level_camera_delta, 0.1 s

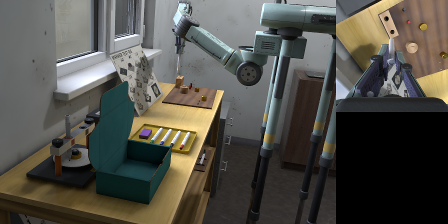R 92 287 1996, -1 100 0, 80 1 -60, 12. Base. Camera 521, 2 32 95, 100 -7 0

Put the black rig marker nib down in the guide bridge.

R481496444499500499489 B500500500
